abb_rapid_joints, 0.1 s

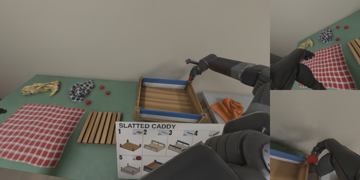R joints 103 81 -121 67 73 -44 46, 439 -707 141, 0 0 -100, 69 -73 0, 27, tips 16 25 124, 24 68 126, 6 67 125, -10 43 56, -22 42 51. L joints 76 82 -56 123 81 -76 31, 400 337 314, 1 0 -100, -98 17 0, 96, tips 15 12 123, 21 -106 124, 4 -106 125, -13 -107 122, -28 -104 102. Torso joints 392. Base. Head -25 45. Camera 64 -36 627, 64 -30 -71, -42 -91 0
T_ROB_R: MoveAbsJ [102.7,80.6,-121.1,67.0,73.0,-44.2,45.5], vmax, fine, tool0;
T_ROB_R: g_MoveTo 27.4;
T_ROB_R: Set_thumb [15.6,25.0,124.2];
T_ROB_R: Set_index [24.2,67.5,125.6];
T_ROB_R: Set_middle [5.9,67.2,124.7];
T_ROB_R: Set_ring [-9.7,42.7,55.8];
T_ROB_R: Set_little [-22.0,41.9,51.0];
T_ROB_L: MoveAbsJ [76.4,82.3,-55.8,122.8,80.9,-76.2,30.7], vmax, fine, tool0;
T_ROB_L: g_MoveTo 96.0;
T_ROB_L: Set_thumb [15.1,12.0,123.1];
T_ROB_L: Set_index [21.1,-105.7,124.2];
T_ROB_L: Set_middle [4.0,-106.2,125.3];
T_ROB_L: Set_ring [-12.5,-106.9,121.6];
T_ROB_L: Set_little [-28.1,-104.4,102.2];
Set_torso [392.4];
Set_base [0.0,0.0,0.0];
Set_head [-25.1,44.9];

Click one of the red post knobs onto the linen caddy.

T_ROB_R: MoveAbsJ [102.4,80.4,-121.1,66.7,73.4,-43.9,45.3], vmax, fine, tool0;
T_ROB_R: g_MoveTo 12.8;
T_ROB_R: Set_thumb [18.6,55.3,113.8];
T_ROB_R: Set_index [21.6,50.7,120.6];
T_ROB_R: Set_middle [5.8,54.2,119.7];
T_ROB_R: Set_ring [-10.2,42.2,56.2];
T_ROB_R: Set_little [-21.5,41.5,51.2];
